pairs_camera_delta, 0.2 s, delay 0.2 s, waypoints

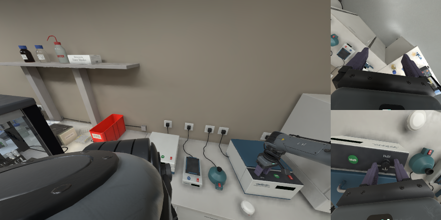R 584 379 672, 0 89 45, -98 8 -17, 46. L -42 251 201, 0 89 45, -89 20 -40, 94. Base. Camera 827, 0 -89 -45

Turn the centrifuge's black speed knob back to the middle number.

R: position x=+0 y=-36 z=-18 rotation rx=+0.2 ry=+0.0 rz=+0.1 | base forward=-1 left=+0 turn_left=+0.0
